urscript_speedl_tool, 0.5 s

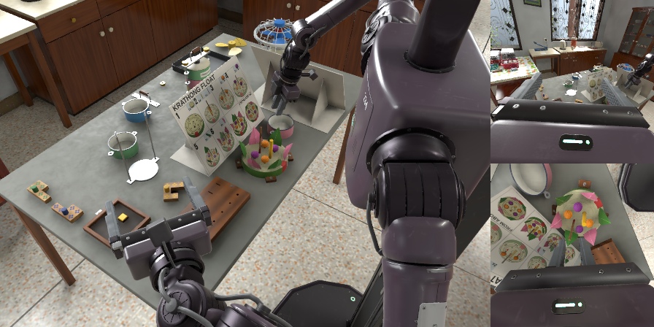R 114 792 1051, -22 97 5, 39 14 -91, 24. L -144 450 370, -41 7 91, 91 0 41, 110. Base. Camera 1041, 0 71 70, 100 0 0

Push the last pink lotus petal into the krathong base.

halt
